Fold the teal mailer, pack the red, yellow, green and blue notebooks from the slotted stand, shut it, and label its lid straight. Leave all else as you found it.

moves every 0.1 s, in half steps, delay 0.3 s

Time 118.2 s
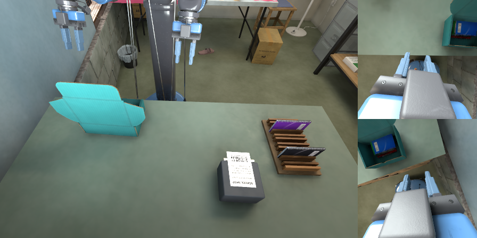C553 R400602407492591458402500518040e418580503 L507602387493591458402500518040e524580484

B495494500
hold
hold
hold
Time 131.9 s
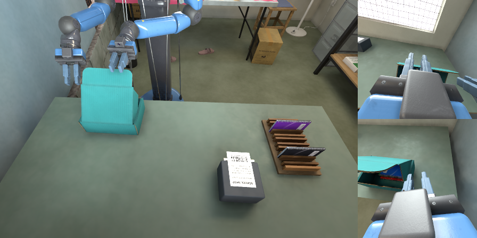C553 R401619373513555417404486476024e408594502 L449601374494509401400500506022e519595475

R534504408511446526500 L501516509503500501500
R551514424508446525500 L502516511504500500500
R566526438506446526500 L502514511
R578536452503446526500 L502514511503500501500
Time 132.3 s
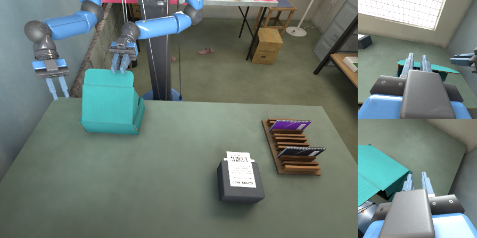C553 R402618351532566432427472438024e402593471 L449605376495511401400500506022e521595475

R588540460502446524500 L502516511504500500500
R586542468501450522500 L502516511
R573536478502458520500 L502514511503500501500
R550526487501470513500 L501512509503500501500
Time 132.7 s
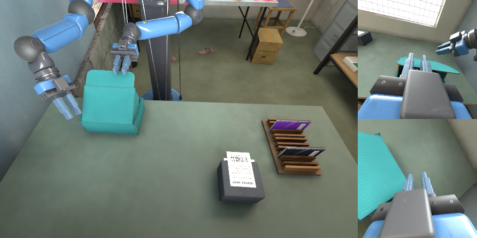C553 R418625337543576451465464413024e401585448 L449608379495514401400500506022e522595476

R522510494
hold
R499498503500500500500
hold
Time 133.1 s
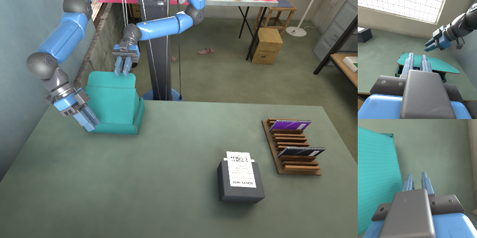C553 R432631332545582465495462407024e406575433 L449611381495516401400500506022e523594476

R500500500
R500502500500500500489
R507518505
R518538511500502500500
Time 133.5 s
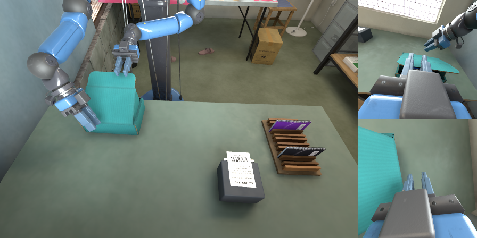C553 R432631333545582465496462407024e406575433 L449611381495516401400500505022e523594476

R521546513
R518544511 L501500502502500499500
R511536510 L501496513515500498500
R504526507 L500492528534500499500
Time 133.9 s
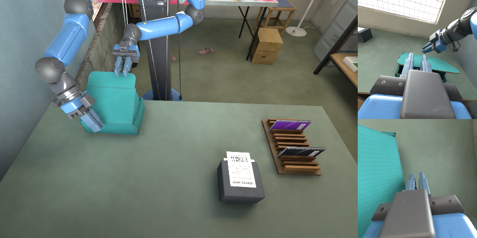C553 R435637334545582465495463407013e407576434 L449611381495516401400500505022e523594476

R500514504 L495490531549500497500
L487492529555500496500
R500508504 L483492522552500498500
L482494513541500499500
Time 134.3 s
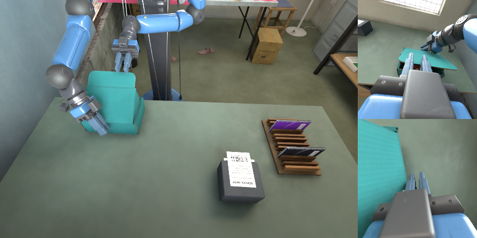C553 R436643335545582464495462407012e408576434 L449610385495533406400500505022e524594476

L490496506524500498500
hold
L500500500
hold
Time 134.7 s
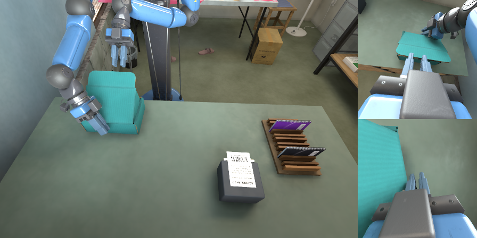C553 R436644336544582465495463407012e408576434 L446608389495563423400500506022e516595472

L499502498
L499514494
L498526492
L498526489
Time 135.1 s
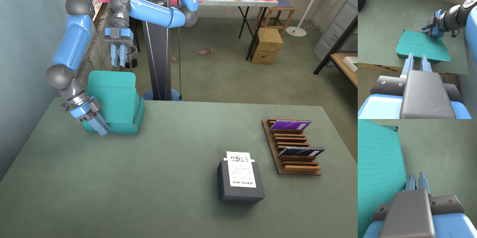C553 R436644336544582465495463407012e408576434 L446608389496564424400501506022e514595471

L499520487500498500500
L499522494
L500530504
L500540504
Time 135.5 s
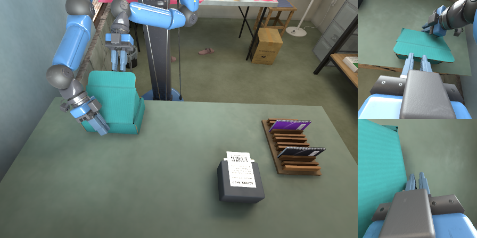C553 R436644336544582465495463407012e408576434 L445613387496564424400501505022e514595471

L500544500
R500506504 L499544494
L499544487
L499542482
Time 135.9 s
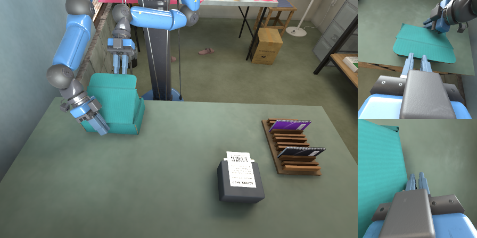C553 R436644335544582464495462408011e408576434 L445619389497564423400500505022e516595472

L499538478
L498530476
L499524475
L500520472
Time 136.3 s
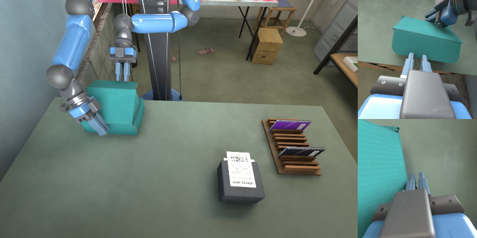C553 R436643335544582463495462408011e408576434 L445628388497565424400500505022e516595473

L498516469
L497512467
L497510467
R500514504 L499506478503500501500
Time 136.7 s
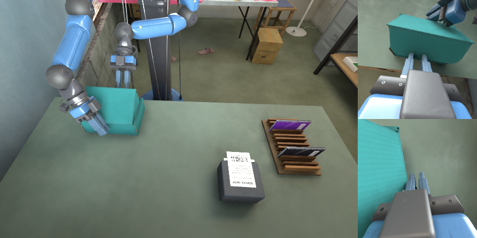C553 R436643335544582464495462408012e408576434 L445634382497565424400501505022e514595472

R501518502 L500502493507500500500
R502522503 L500498496
R501522506 L499494491
R500526504 L499498491
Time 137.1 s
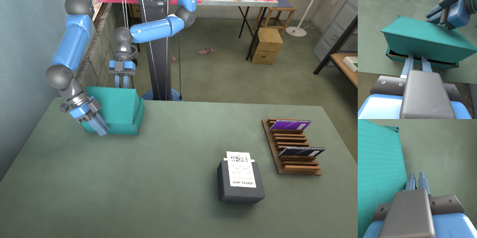C553 R436644335544582464495462407012e408575433 L445635378496566425400500505022e511595469

R501530502 L499504494
R500534504499498498500 L500506496
R501534506 L500506496
R501530506 L500504496
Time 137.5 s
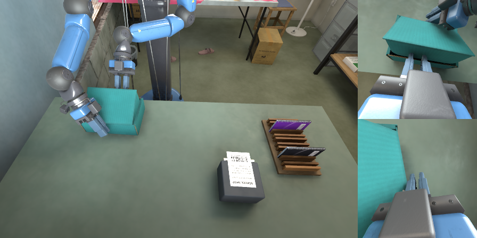C553 R436645334544582464495463407011e408574431 L445635377496567426400500505022e511595469

hold
hold
hold
R501520506 L499480505502500499500
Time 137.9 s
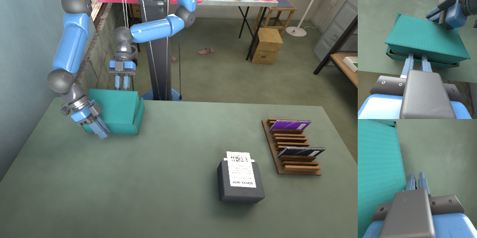C553 R436647334544583465495463407011e408572429 L445636378496567426400500505022e511595469

R501516506 L495458512506502499500
L490442494518502499500
L482438473527500498500
L480474465531500498500
L485518470531500498500
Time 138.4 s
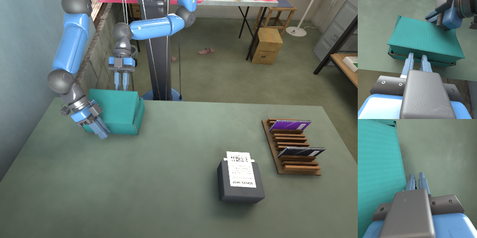C553 R436647334544583465495464407012e408572429 L445631380496568427400500506022e511595469

R501512506 L493538483525498499500
R501508506 L496542498516500500500
R502504508 L499540498
R502502508 L498538497
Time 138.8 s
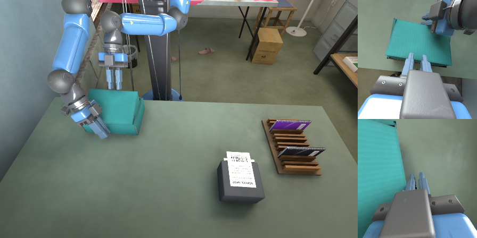C553 R436647334544583465495464407012e408572429 L441626374497583444400500506022e501594459

L499534494
L499530494
R501502506 L500518496
L499508498
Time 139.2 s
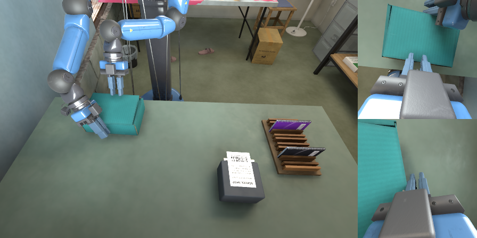C553 R436647334545582464495462407011e408573431 L441634375497587451400500506022e500594458

L500504500
hold
hold
R489472502500500500518 L509472504498496501508
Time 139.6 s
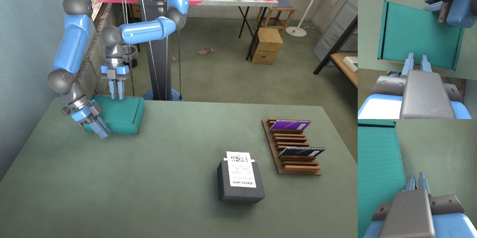C553 R436647334545582464495462407012e408573431 L441638374497587450400500506022e500594458

R478440499 L525444504495490503500
R469414495501500502500 L563454482488478507500
R463406503504500502500 L602480461482464513500
R458430539518502511500 L619494449478456518500
